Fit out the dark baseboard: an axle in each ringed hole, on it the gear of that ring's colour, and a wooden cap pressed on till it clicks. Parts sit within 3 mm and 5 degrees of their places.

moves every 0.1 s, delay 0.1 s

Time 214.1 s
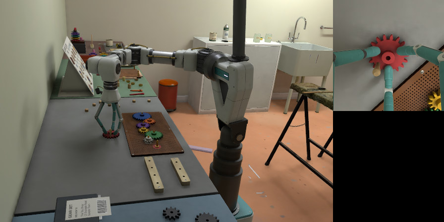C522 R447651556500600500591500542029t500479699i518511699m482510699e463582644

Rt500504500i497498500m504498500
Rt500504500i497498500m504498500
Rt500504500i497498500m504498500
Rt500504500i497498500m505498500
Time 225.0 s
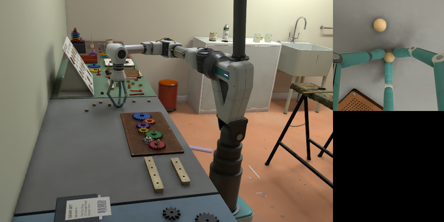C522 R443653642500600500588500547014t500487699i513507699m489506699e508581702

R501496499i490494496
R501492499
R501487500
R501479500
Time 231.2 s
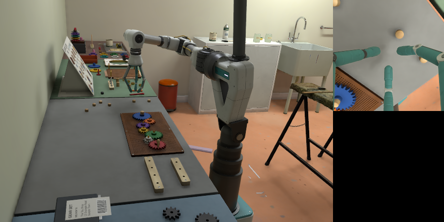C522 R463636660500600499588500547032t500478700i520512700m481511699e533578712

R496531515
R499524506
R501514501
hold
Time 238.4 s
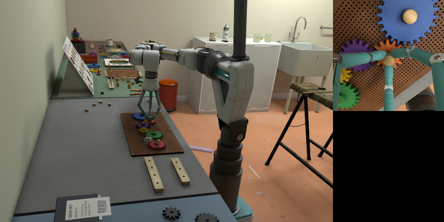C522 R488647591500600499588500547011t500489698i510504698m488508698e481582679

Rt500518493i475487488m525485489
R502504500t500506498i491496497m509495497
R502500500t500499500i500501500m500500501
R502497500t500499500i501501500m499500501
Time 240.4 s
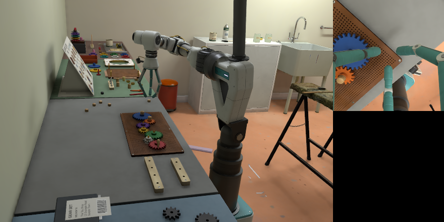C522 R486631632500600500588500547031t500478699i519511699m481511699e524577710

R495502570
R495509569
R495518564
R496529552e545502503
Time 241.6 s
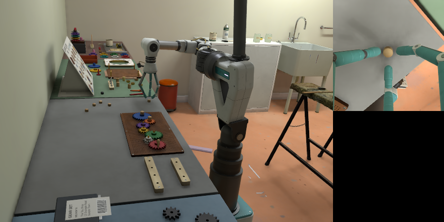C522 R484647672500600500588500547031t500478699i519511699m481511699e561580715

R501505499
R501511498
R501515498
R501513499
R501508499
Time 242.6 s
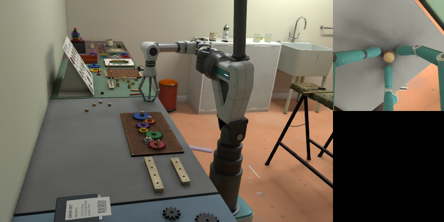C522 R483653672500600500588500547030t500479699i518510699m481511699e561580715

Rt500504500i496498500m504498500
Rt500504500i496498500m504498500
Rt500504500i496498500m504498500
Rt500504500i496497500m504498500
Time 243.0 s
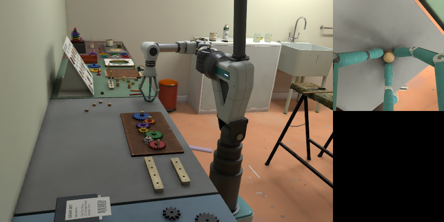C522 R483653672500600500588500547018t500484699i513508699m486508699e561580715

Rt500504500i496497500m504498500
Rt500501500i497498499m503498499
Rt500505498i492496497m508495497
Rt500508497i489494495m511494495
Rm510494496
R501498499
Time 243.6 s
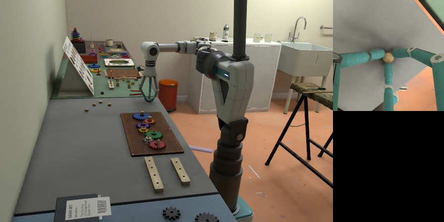C522 R483653672500600500588500547014t500486699i511506699m488507699e561580715

R501496499
R501492499
R501487500e501503500
R501480500e501503500
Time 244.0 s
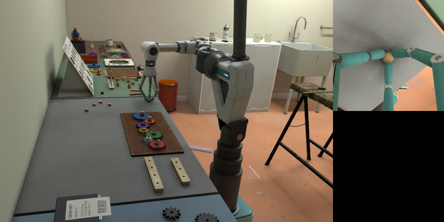C522 R483652672500600500588500547014t500486699i511506699m488507699e561580715

R501473499e499503500
R501464495e494501500
R501458488
R502458471
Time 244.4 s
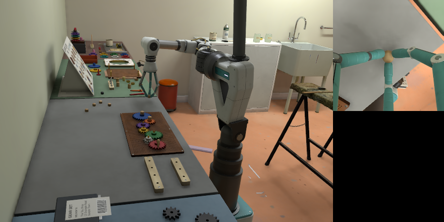C522 R483644671500600500588500547014t500486699i511506699m488507699e560580715

R502463453
R502475438
R501485430
R502493427
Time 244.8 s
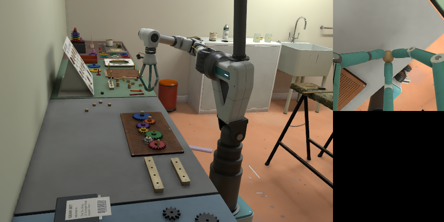C522 R483631656500600501588500547014t500486699i511506699m488507699e543578715

R502497426
R503498426
R503499427
R503499427
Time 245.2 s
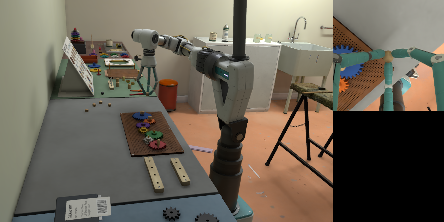C522 R482630634500600501588500547014t500486699i511506699m488507699e523577709

R502499427e428497454
R502499426
R502499427
R503502427
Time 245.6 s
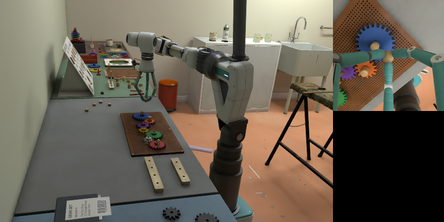C522 R482630606500600501588500547014t500486699i511506699m488507699e490576688

R503508429
R503516438
R503524451
R502526470
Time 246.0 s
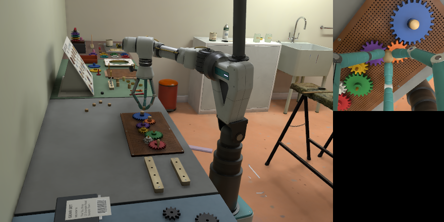C522 R482634584500600501588499547014t500486699i511506699m488507699e473577668

R502524485e496509493
R501515495
hold
hold
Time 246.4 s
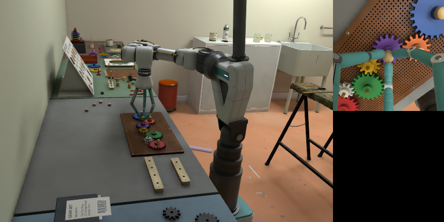C522 R481641578500600500588500547014t500486699i511506699m488507699e471579665

Ri491495497
hold
hold
R502501499t500514495i483490493m518490493
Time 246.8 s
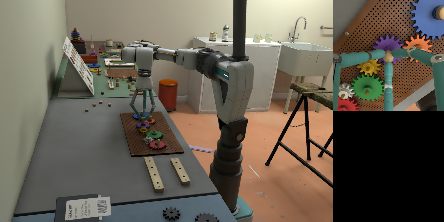C522 R481642578500600500588500547014t500487699i511506699m488507699e472579665

R503504498t500523491i472484486m528483486
R503506498t500525489i468482483m532481483
R502506499i468482483m532480483
R501505500
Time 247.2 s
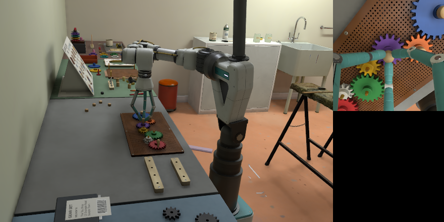C522 R482643578500600500588500547012t500489698i510506699m489507699e471580664

R501505500i468481483m532480482
R501505500
R501506500
R501507500
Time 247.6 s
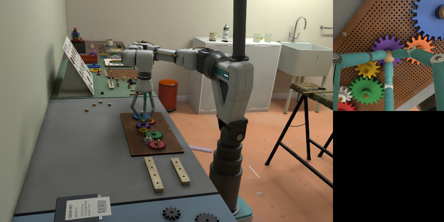C522 R482645578500600500588500547012t500489697i510506699m489507699e472581665

R501510500
R501511500
R501512500m531481484
R501512500
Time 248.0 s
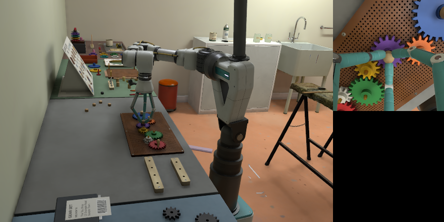C522 R482646578500600500588500547012t500488697i511506698m490507698e472581665

hold
hold
hold
hold
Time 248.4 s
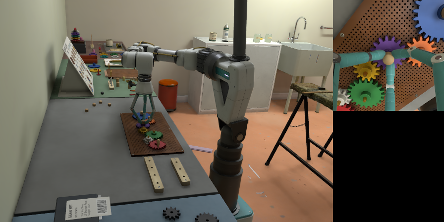C522 R482647578500600500588500547012t500488697i510506698m491509698e472582665

R501504499t500512496i483490494m516489494
R501500499t500501500i500500501m500500501
R501498499t500499500i501500500m499500500
R501495500t500499500i501500500m499500500
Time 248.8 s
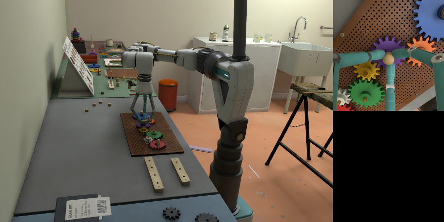C522 R482647578500600500588500547015t500486698i512507699m490510699e472582665

R502492500t500498499i501500499m499500499
R502488499t500498500i501501500m498501500
R502481498t500497500i502502499m497501499
R501474499i503502500m497501500
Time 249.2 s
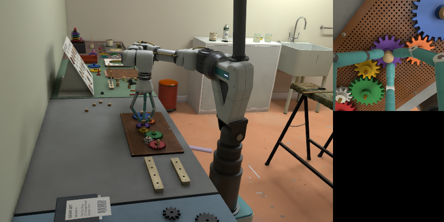C522 R482644578500600500588500547020t500484697i513508698m487511698e471581665

R496468506t500497501i505502501m496500501
R490467515t500497501i504502501m496500501
R478472528t500497502m496500501
R468480540t500498501e527494545
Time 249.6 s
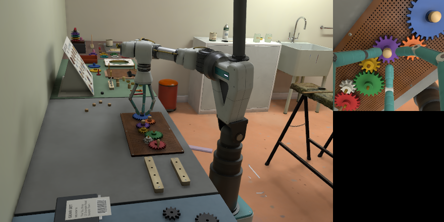C522 R480635581500600500588500547028t500480698i518510699m483511699e472578666

R461488549t500499501i501501501
R459494553t500499500
R459497553
R459499552
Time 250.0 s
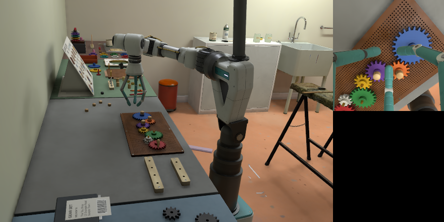C522 R465631599500600500588500547032t500478699i519511700m481512699e485577684

R459499552
R458499552
R458499552
R458499552
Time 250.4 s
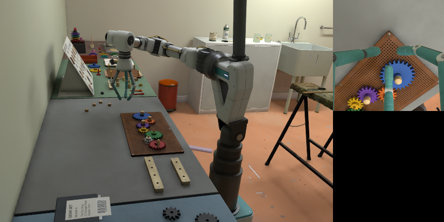C522 R451631618501600500588500547032t500478699i519511700m481512699e494578693

R459501552
R459503552
R461511550
R464520546
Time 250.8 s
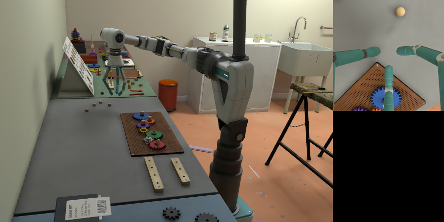C522 R438632636501600500588500547032t500478699i519511700m481512699e500578697

R472530535
R481536524
R491533512
R497526505
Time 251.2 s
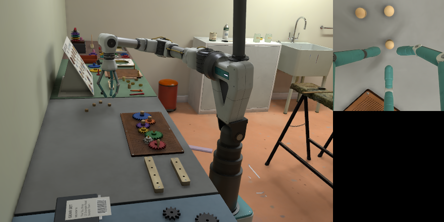C522 R430643646501600500588499547032t500478699i519511700m481512699e501580698

R500514500
R501506499
hold
R502499499
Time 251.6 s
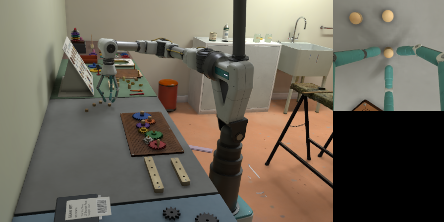C522 R429648647500600500588500547032t500478699i519511700m481512699e502581698

hold
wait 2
R502504499
R502510499
R502514499e501499501
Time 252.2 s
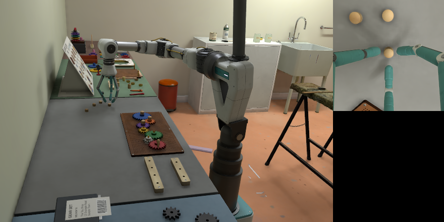C522 R430648646500600500588500547032t500478699i519511700m481512699e502581699

R501513499
R501507499
hold
hold
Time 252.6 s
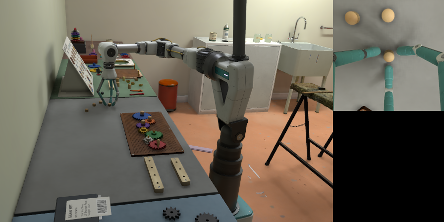C522 R429653646500600500588500547032t500478699i519511700m481512699e502581699

hold
Rt500502500i497498499m501498500
Rt500504500i495497499m503497500
Rt500504500i495497500
Rt500504500i496498500m504498500
Rt500504500i496498500m504498500
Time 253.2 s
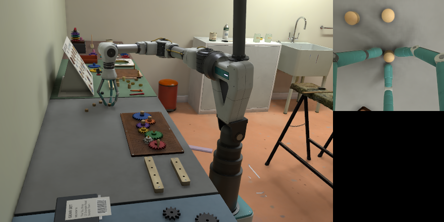C522 R429653646500600500588500547023t500482699i514509699m484509699e502581699

Rt500504500i496497500m504498500
Rt500504500i496497500m504498500
Rt500501499i498499499m502499499
Rt500505498i493496497m507496497
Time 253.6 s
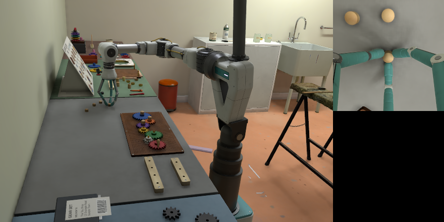C522 R430653646500600500588500547016t500485700i512507700m487507700e502581699

Rt500508497i490494495m510494496
Ri490494496
hold
R502496499
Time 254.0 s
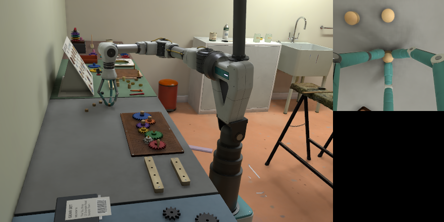C522 R430653646500600500588500547014t500486699i510506699m488507699e502581699

R502492499
R501487500
R501479500
R501472499
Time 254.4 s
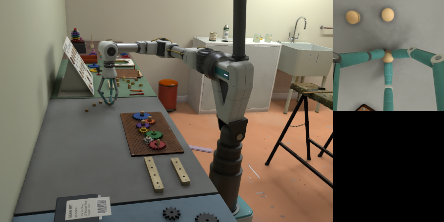C522 R430650646500600500588500547014t500486699i510506699m488507699e502580699

R503464496
R507460491
R516459479
R525463465
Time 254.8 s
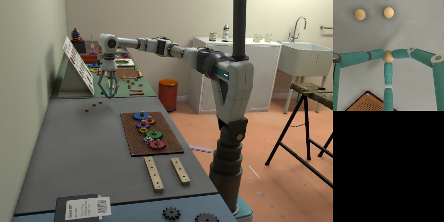C522 R431637644500600500588500547014t500486699i510506699m488507699e501579698

R533473453
R538483447
R540492445
R541496444e484497487
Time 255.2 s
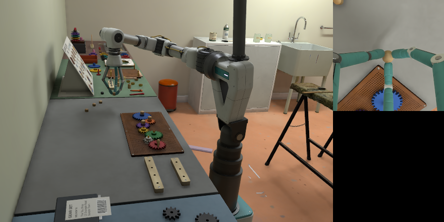C522 R442630627499600501588500547014t500486699i510506699m488507699e496578694

R541498443
R540498443
R541498443
R541499443
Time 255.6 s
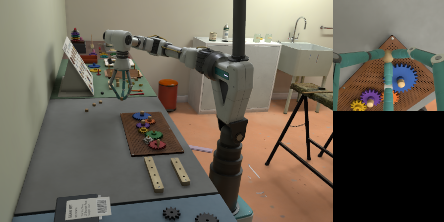C522 R453630610499600501588500547014t500486699i510506699m488507699e491577689

R541499443
R541499443
R540499444e472495460
R540500444e472497455
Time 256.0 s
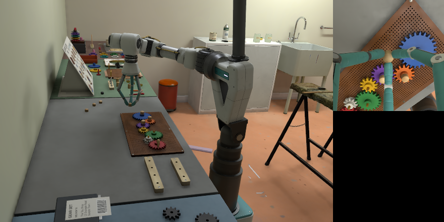C522 R468630588500600501588500547014t500486699i510506699m488507699e477576673

R540504445e474496452
R539509446
R533518454
R527524465
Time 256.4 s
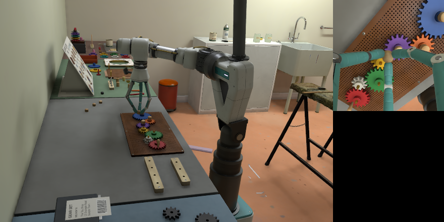C522 R478632572500600501588500547014t500486699i510506699m488507699e469575660

R517526479
R509522490499500500500
R503514496
R501506499
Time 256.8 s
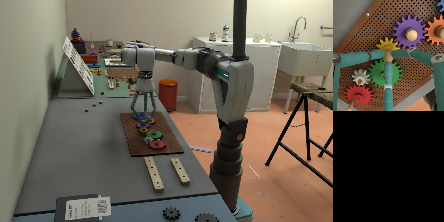C522 R483641564500600500588500547014t500486699i510506699m488507699e465579650

hold
hold
hold
R502501500t500510497i489493496m512492495
R502504500t500518493i478487490m523486489
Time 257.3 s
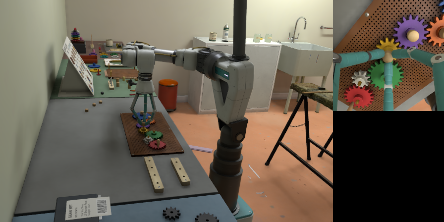C522 R483642564500600500588500547014t500486699i510506699m488507699e465579650

R502506500t500525489i469481484m532481483
R501506499t500525490m532481483
R501505499m532481483
R501505499i471480484
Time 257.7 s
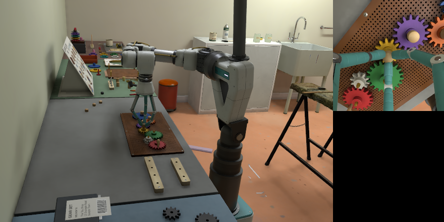C522 R483644564500600500588500547012t500488698i509507698m488506698e465580650

R502505499
R502506499
R502507499
R501510500
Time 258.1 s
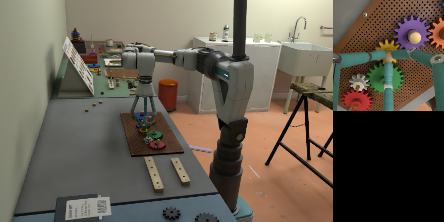C522 R483645564500600500588500547012t500488698i509507698m489506698e465581650

R501512500
R501513500t500524490i469481483m531482484
hold
hold
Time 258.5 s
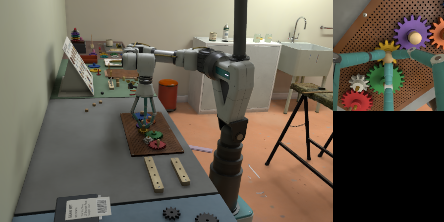C522 R483646564499600499588501547012t500488697i509507698m489507698e465582651

hold
R502508499t500518494i476485490m524486490
R502505499t500506498i492495497m508495497
R502503499t500499500i500500501m500500501
R502500500t500499500i501500500m499501500
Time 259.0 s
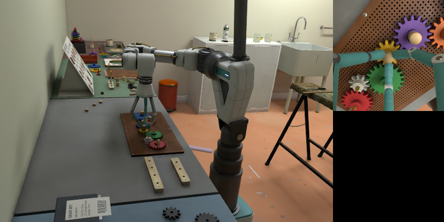C522 R483646564500600500588500547014t500487697i510508698m488507698e465582650

R502497500t500498500i501501500m499501500
R502491500t500498500i501501499m499501499
R502482500t500498500i502501500m498501500
R501473500
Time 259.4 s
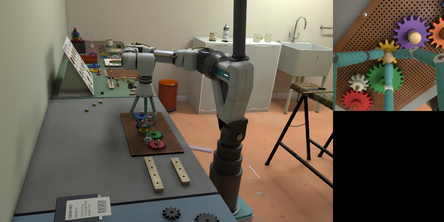C522 R483645565500600500588500547019t500484697i512509698m486509698e465581650

R496466506t500498501i505502501m497501501
R489464514t500496502i505502501m497501501
R478469529i504501501m497501501e514486538
R468477541t500497501i503501501m498501501
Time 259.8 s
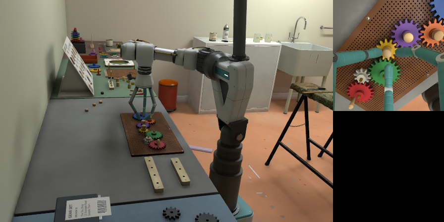C522 R480633569500600500588500547028t500480699i517511699m483510699e467576655

R460487550
R458493554i501500500m499501500
R457497555
R457498555
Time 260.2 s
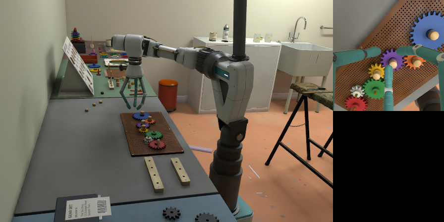C522 R467630587500600499588500547031t500478699i519511700m481511699e476576673

R457499555
R457500555
R457500554
R458499554
